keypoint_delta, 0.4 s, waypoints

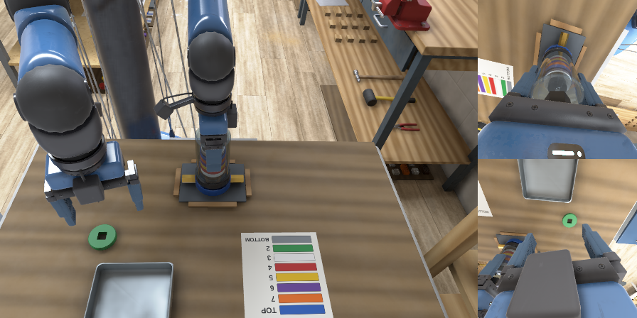R -190 479 298, 0 100 0, -95 0 -30, 94. L -25 528 473, 0 100 0, -11 0 99, 72. Base. Camera 653, 4 76 65, 100 -6 0

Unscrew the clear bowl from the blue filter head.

R500500500 L501499500441500453559500548 B500500500
